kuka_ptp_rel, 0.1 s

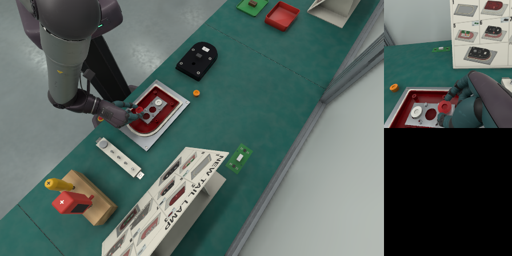R joints -10 76 -28 123 -59 -88 59, 369 83 87, -17 68 -71, 97 25 0, 12, tips 15 28 124, 15 66 125, 7 44 64, -10 41 57, -21 41 52. Torso joints 820. Base. Camera 773 98 753, -34 18 -92, 47 88 0

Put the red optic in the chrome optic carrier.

PTP_REL {A1 -0.86, A2 0.98, A3 0.74, A4 -1.33, A5 0.01, A6 0.68, A7 -0.23}
GRIP(0.0)
